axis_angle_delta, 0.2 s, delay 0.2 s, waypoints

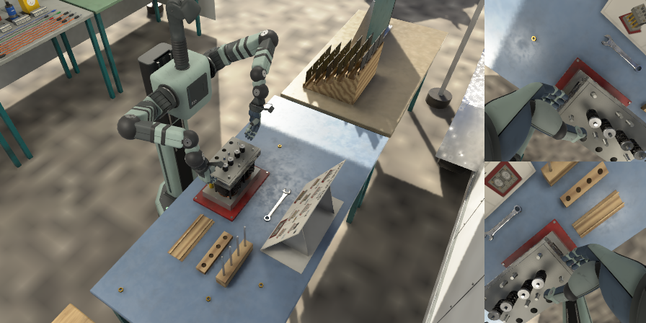R 440 -287 243, -3 87 -49, -2 -49 -87, 60, tips 12 3 105, 17 75 106, 3 76 105, -11 76 102. L 434 -35 243, -1 -87 -50, 4 -50 86, 60, tips 13 -3 105, 18 -76 106, 4 -75 105, -11 -76 102. Base. Camera 1120 -1075 1428, -39 55 -74, 83 56 -1

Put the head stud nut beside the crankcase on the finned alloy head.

right position: 0.0 0.0 1.9; rotation: -0.44 -0.89 -0.15 1.0; gripper: 6.1; thumb: 0.0 -0.1 0.0; index: 0.0 0.0 0.0; middle: 0.0 0.0 0.0; ring: 0.0 0.0 0.0
left position: 0.2 0.8 0.2; rotation: 0.71 -0.14 -0.69 2.6; gripper: 6.0; thumb: 0.0 0.0 0.0; index: 0.0 0.0 0.0; middle: 0.0 0.0 0.0; ring: 0.0 0.0 0.0
base: 0.0 0.0 0.0
